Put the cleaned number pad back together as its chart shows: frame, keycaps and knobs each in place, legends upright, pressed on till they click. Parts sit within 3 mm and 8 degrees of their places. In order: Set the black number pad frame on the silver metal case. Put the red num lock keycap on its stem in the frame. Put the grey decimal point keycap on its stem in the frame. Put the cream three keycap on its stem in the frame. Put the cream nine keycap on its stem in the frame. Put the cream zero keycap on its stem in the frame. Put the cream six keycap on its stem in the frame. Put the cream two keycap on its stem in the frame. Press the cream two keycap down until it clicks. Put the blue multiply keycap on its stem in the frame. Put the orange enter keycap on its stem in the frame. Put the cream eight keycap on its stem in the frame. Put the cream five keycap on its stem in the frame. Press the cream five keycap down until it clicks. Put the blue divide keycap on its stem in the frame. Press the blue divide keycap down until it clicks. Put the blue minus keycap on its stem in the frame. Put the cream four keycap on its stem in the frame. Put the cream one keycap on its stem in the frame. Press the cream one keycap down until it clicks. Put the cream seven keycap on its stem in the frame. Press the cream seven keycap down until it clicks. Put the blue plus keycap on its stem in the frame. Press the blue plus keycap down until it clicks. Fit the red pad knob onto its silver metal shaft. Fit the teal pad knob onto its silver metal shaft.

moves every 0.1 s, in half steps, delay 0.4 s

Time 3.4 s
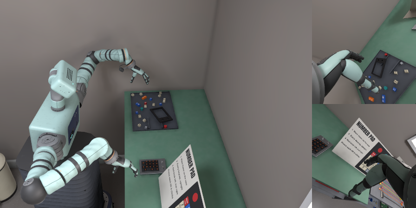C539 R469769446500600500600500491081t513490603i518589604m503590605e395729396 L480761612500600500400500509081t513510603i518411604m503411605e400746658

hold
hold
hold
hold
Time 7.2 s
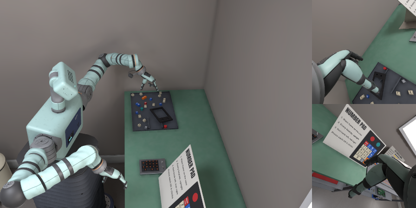C539 R460769435500600500598500480081t513490603i518589604m503590605e379729392 L495762598504600496401504516061t513511603i513411604m505463563e420746651

L590500507485488466500e524502491
L589500505489492463500e528508490
L585500502492498460500e528510490
L577502495494506458500e529506488
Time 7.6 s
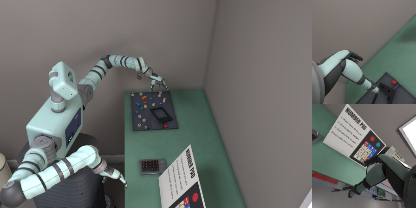C539 R460769435500600500598500480081t513490603i518589604m503590605e379729392 L511763599520597484402520502061t513511603i513411604m505463563e424748650

L567506487500514460500e529502486
Re502500501 L555512477505524464500e530496484
Re500500500 L541520471511532470500e531492482
Re504502501 L523530465518538476500e529492482
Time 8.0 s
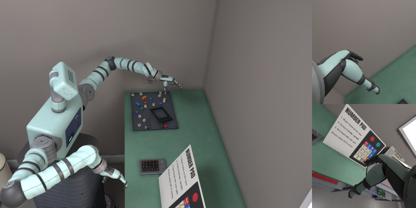C539 R460769435500600500598500480081t513490603i518589604m503590605e379729392 L533763599545587478411544493061t513511603i513411604m505463563e430749648

Re504500501 L507540464522544484500e527488481
L491554468525548495500e524484482
L476564478528548505500
L463572493532546512500
